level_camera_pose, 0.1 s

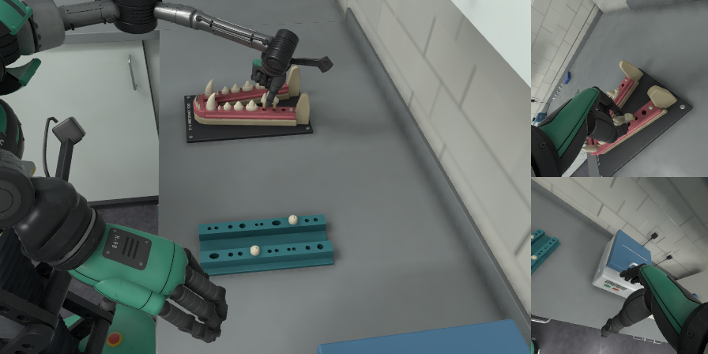R -100 477 275, 0 100 0, 100 0 -4, 96, tips 15 -12 123, 21 106 124, 4 106 125, -13 107 122, -28 104 102. L 28 712 981, -18 98 -1, 0 -1 -100, 4, tips 15 -33 124, 16 -60 126, 7 -44 66, -10 -41 59, -22 -41 54. Camera 800, 2 71 70, 100 -3 0
R475619319500600500600500496096t500500500i500500500m500500500r500500500l500500500 L507678495482598499500499400004t500500500i500500500m500500500r500500500l500500500

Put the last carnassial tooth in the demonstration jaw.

L507680495482598499500499400000t501494498i501506498l501500500
